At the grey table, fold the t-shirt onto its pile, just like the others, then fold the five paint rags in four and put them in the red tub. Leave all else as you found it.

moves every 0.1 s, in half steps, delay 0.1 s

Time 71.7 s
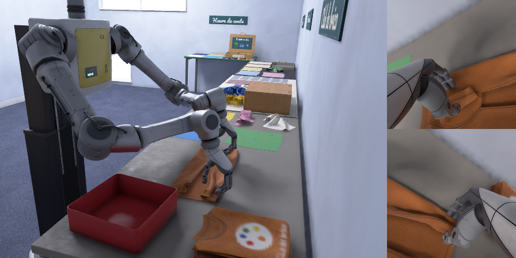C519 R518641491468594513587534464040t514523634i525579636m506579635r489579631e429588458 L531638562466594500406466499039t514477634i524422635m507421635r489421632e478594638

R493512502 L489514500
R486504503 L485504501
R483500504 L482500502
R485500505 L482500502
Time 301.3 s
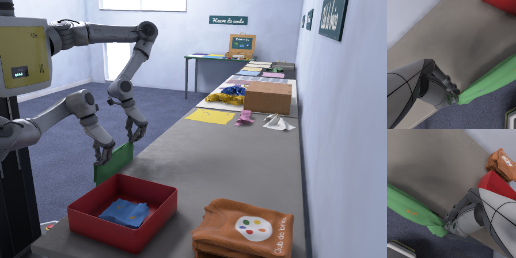C519 R414633517475597508591526468000t517544635i527555636m506557636r489551631e367583440 L434633573475597508409474532000t517458635i527447635m507448636r489449631e439525646

R530518490t504533484e508488495 L528516489t504467484
R530518488t504533484 L530518488t504467484
R531518486t504533484 L531516486t504467484
R530518488t504533484 L530518488t504467484
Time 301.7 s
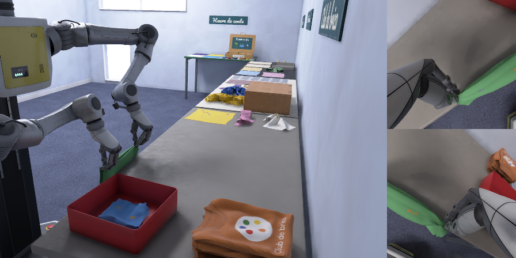C519 R421637515475597508591526468000t517544635i527555636m506557636r489551631e368582440 L441637571475597508409474532000t517458635i527447635m507448636r489449631e440527644

R530516488t504533484 L530516488t504467484
R530514488t504533484 L530512488t504467484
R530510488t504533484 L530510488t504467484
R529510485t504533484 L532510489t504467484
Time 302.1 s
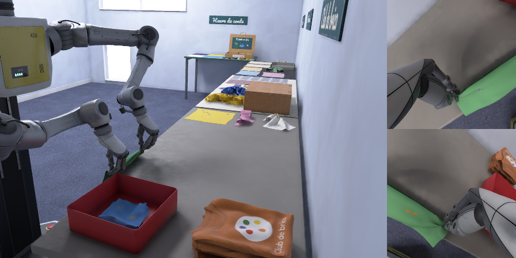C519 R427640513475597508591526468000t517544635i527555636m506557636r489551631e369581440 L447639568475597508409474532000t517458635i527447635m507448636r489449631e441528641

R529510485t504533484 L530510488t504467484
R530510488t504533484 L530508488t504467484e509496476
R532510489t504533484e514488503 L530508488t504467484
R530510488t504533484 L530510488t504467484
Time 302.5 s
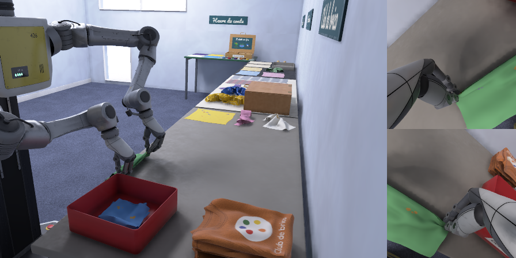C519 R434642510475597508591526468000t517544635i527555636m506557636r489551631e371581441 L454641566475597508409474532000t517458635i527447635m507448636r489449631e442529638

R530508488t504533484 L530508488t504467484
R530508490t504533484 L530508490t504467484
R530504488t504533484 L530504488t504467484
R530504488t504533484 L530504488t504467484
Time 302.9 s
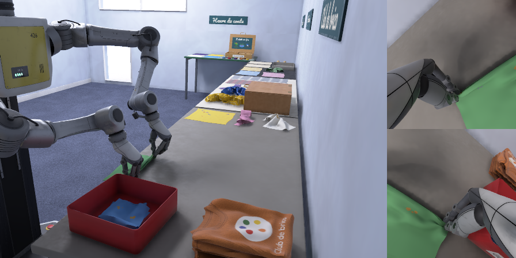C519 R441643508475597508591526468000t517544635i527555636m506557636r489551631e373579443 L461643564475597508409474532000t517458635i527447635m507448636r489449631e443529634

R531504486t504533484 L530504488t504467484
R531504486t504533484 L530504488t504467484
R530506488t504533484 L530504488t504467484
R530506490t504533484 L530504488t504467484e507492471
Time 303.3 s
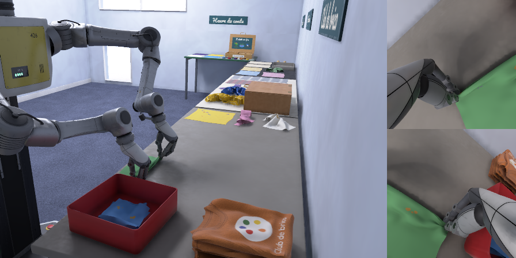C519 R449644505475597508591526468000t517544635i527555636m506557636r489551631e376578445 L469644561475597508409474532000t517458635i527447635m507448636r489449631e444529629

R530504490t504533484 L530504488t504467484e507496471
R528502489t504533484e517484506 L528504489t504467484e505498474
R526502488t504533484 L525502490t504467484e504498478
R526502488t504533484 L525500490t504467484
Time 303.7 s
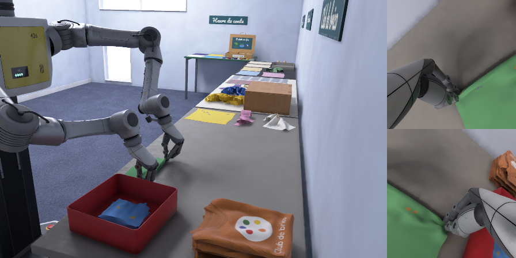C519 R456645502475597508591526468000t517544635i527555636m506557636r489551631e380575447 L476645559475597508409474532000t517458635i527447635m507448636r489449631e445529624

R521502491t504533484 L521502491t504467484
R510500495t504533484 L511502493t504467484
Rt504533484 Lt504467484
Rt504533484 Lt504467484
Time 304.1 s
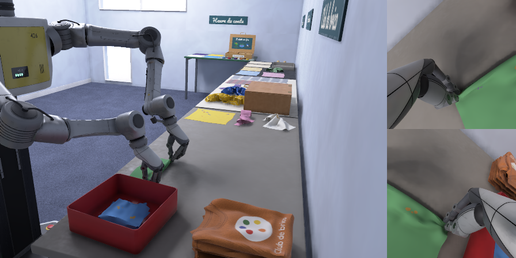C519 R460645501475597508591526468000t517544635i527555636m506557636r489551631e381575448 L480645557475597508409474532000t517458635i527447635m507448636r489449631e446529622

Rt504533484 L497500501t504467484
R498502499t504532485i494481491r500501500 Lt504468485i493518492m499509495r500499500
R501502498t502518491i497493496m500498497r500508501 L501500498t502481491i496507496m500500497r500493501
R503500497t499497498i499508499m500510499r500518502 L503500499t499502498i499489501m500488500r500483501
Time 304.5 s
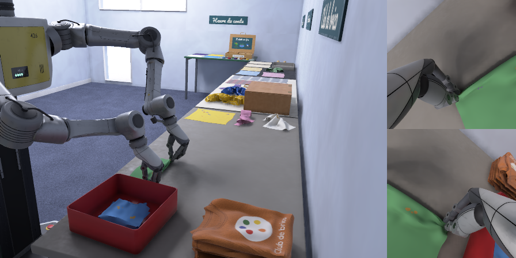C519 R460645501476597508591526468000t517544635i526556636m506557635r489552631e381575448 L480645557476597508409474532000t517458635i527447635m507448636r489448631e446529622

R503500497t497484500i500516500m500512500r500520500 L503500499t498515500i499482500m500477502r500480500
R503500499t497481501i499517500m500516501 L503500497t497518501i499483500m499481500r500485500
R503498499t498486501i499511500m500510501r500507499 L503500497t498513501i499488499r500493499
R503498497t499496500i499503499m500504500 L503498499t499504500i499496499m500498499
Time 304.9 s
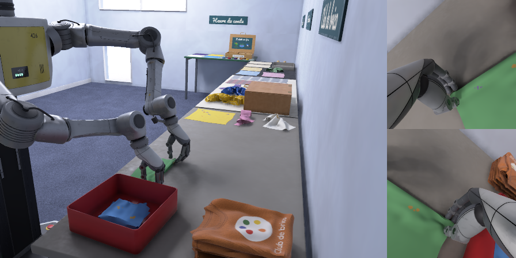C519 R461645501476597508591526468022t515531634i525571636m506570635r489572632e381575448 L481645557476597508409474532023t515469634i525430636m507428636r488428632e446529622

R503500497r500501500 L503498499
R503500497 L503500497m500501500
R503500497 L503500497m500501500
R503500497 L503500497
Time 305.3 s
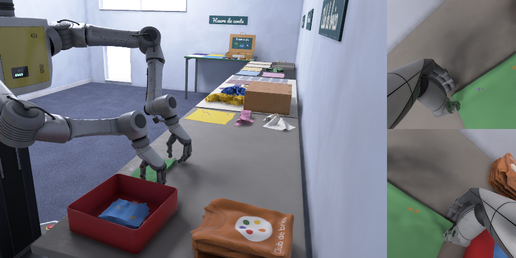C519 R462645500476597508591526468030t515527634i525574635m506574635r488574631e382574449 L482645556476597508409474532031t515473634i524426635m506426635r488426631e446529621

R503500499 L503498499
R503498499 L501498498
hold
hold
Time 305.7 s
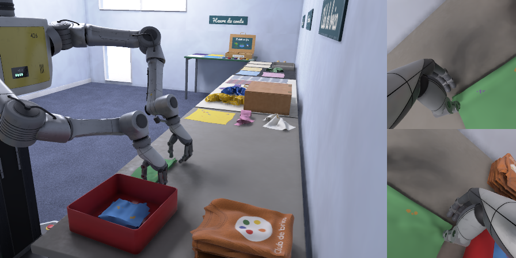C519 R463645500476597508591526468030t515527634i525574635m506574635r488574631e382574449 L483644556476597508409474532030t515473634i524426635m506426635r488426631e446528620

R510498495t500499500i500501500m500501500r500501500 L510496495t500501500i500499500m500498500r500498500
R521492491t499495500i500505500m500505500r500505500 L523492491t499505500i500495500m500495500r500495500
R525490490t499493500i500508500m500508500r500508500 L527490491t499507500i500493500m500492500r500492500
R524488492501498498500t499494500r500506500 L521488491500502500500m500494500
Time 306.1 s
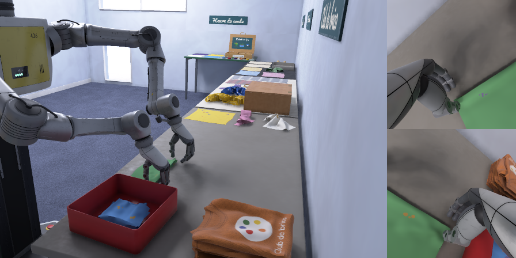C519 R467643499475597508591526468036t514524634i525577635m506577635r488578631e384573450 L487643555475597508409474532037t514476634i524423635m506423635r488422631e446527618

R517480496500486496500 L502480494498514495500
R509470499499472491500 L485470501497528492500
R504464501498466489500 L475466503495534490500e495476535
R503464503498466489500 L475464503493534491500e494472532
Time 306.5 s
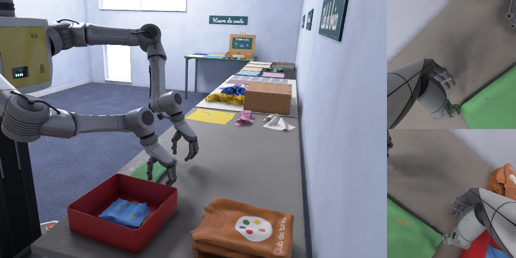C519 R470639498478597506595523478045t514520634i525582635m506582635r488582631e385570449 L488639554479597510412477541045t514480634i524419635m506418635r488418631e446525620

R504466501500466489500 L475466503495534492500e493478536
R504470501500466489500 L475470503495534492500e492480531
R500480511501468492500e501476485 L469482497493534495500e495488524
R495492518502468494500 L464494493494534498500
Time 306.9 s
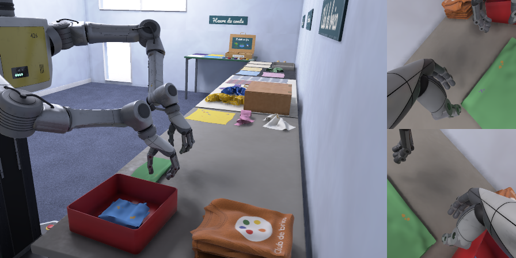C519 R472632498485599500599515503045t514520634i525582635m506582635r488582631e384566443 L483632555489599510424486563045t514480634i524419635m506418635r488418631e444521629

R496496522504466495500 L462498492494532498500
R493500523504466495500 L460500491494532500500
R496498522504468495500 L461498490494532500500
R494498521504468495500 L461498490494534498500
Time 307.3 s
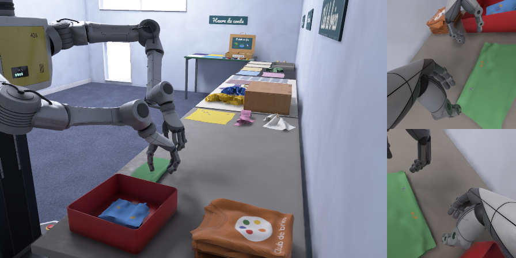C519 R472631503490599498596511528045t514520634i525582635m506582635r488582631e384563442 L476630553493599508442490581045t514480634i524419635m506418635r488418631e443521633

R494498521504468495500 L461498490494534498500
R494498521504468495500 L460500491496532499500
R494498521504468495500 L460500491496532500500
R494498521502468494500e514474503 L463498490494534500500
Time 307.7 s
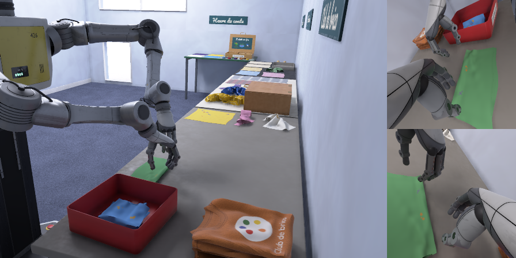C519 R471630508494600498585506553045t514520634i525582635m506582635r488582631e385560442 L467630550497600505466494594045t514480634i524419635m506418635r488418631e443521635

R495498524502466494500e515472506 L463498490494534498500
R495496524504466495500 L463500490496532499500
R493496523504468495500 L463498490496532499500
R493498523503468497500 L464500488496532499500
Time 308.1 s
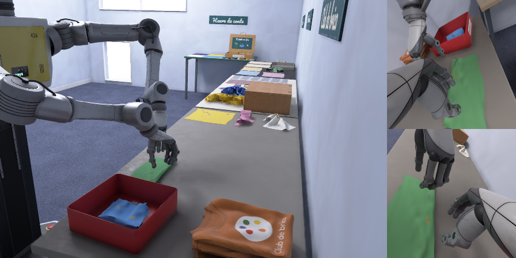C519 R471629513499600499569501572045t514520634i525582635m506582635r488582631e388555443 L460629548499600502490498599045t514480634i524419635m506418635r488418631e443520634

R498506529503470499500 L465506480496530500500
R502510535503472499500 L469512473497530501500
R500514539500472500500 L473516470499528502500
R500514539500472500500 L472514468499528502500
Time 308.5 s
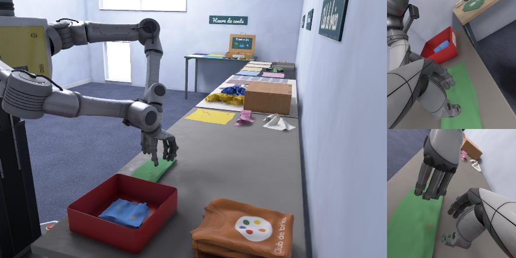C519 R471631520500600501551499586045t514520634i525582635m506582635r488582631e392555449 L453631544500600500513500599045t514480634i524419635m506418635r488418631e445520627

R500514539501472498500 L472514466498528499500
R499512536501474498500 L473514470500526500500
R498508523500484500500 L482508480500516500500
hold
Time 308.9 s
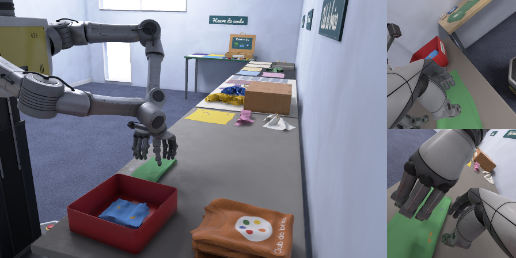C519 R471633528500600501534499594045t514520634i525582635m506582635r488582631e395557457 L448633537500600499532501595045t514480634i524419635m506418635r488418631e446521618

R497500501
hold
hold
hold
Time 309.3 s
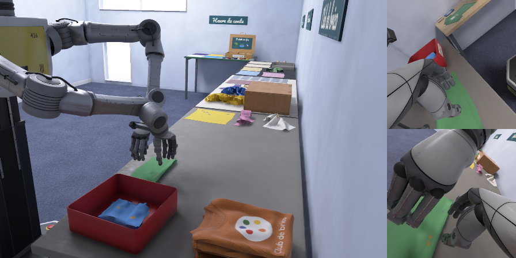C519 R471634529500600501533499594045t514520634i525582635m506582635r488582631e396557458 L448633537500600499533501594045t514480634i524419635m506418635r488418631e446521618

R496520500 L503520499
R494538500 L505538498
R493546502e499522519 L508546497
R496542500e501518520 L508542495
